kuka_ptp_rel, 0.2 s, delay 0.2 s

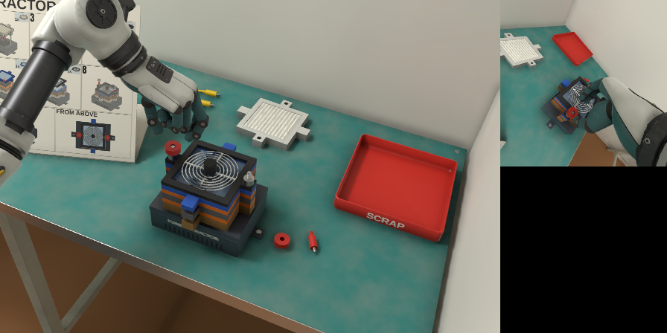R joints 17 10 98 -25 -101 63, 453 -387 181, 0 0 -100, 29 -96 0, 36, tips 15 21 125, 24 72 125, 6 73 125, -10 40 66, -22 39 60. Torso joints 451. Base. Camera -125 -735 733, 68 25 -69, 39 -92 6

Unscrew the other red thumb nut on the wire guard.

PTP_REL {A1 -0.44, A2 -0.17, A3 -0.83, A4 -0.11, A5 1.11, A6 0.63}
GRIP(26.1)
SET_thumb({thumb_x -0.1, thumb_y 6.2, thumb_z 0.0})
SET_index({index_x 0.1, index_y -3.5, index_z 0.0})
SET_middle({middle_x 0.0, middle_y -4.5, middle_z -0.3})
